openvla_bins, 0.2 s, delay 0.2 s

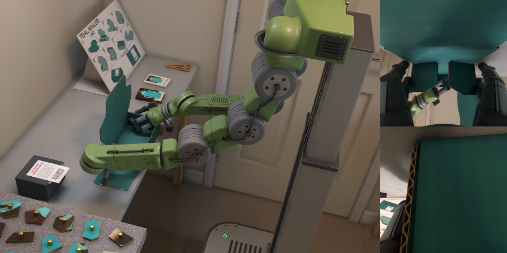R -217 -19 1821, -82 26 50, -29 57 -77, 5, tips 18 -16 145, 18 5 142, -18 6 143, -18 -16 146. L -240 110 1655, 20 5 98, -95 -24 21, 126, tips 18 76 145, 18 -76 145, -18 -76 146, -18 77 146. Base. Camera 1135, 7 -79 -61

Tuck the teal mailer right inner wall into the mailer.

129 118 116 133 133 116 0 128 128 128 128 128 128 128 128 128 128 128 128 128 128 128 128 128 128 255 128 128 128 128 128 128 128 128 128 128 128 128 128 128 128
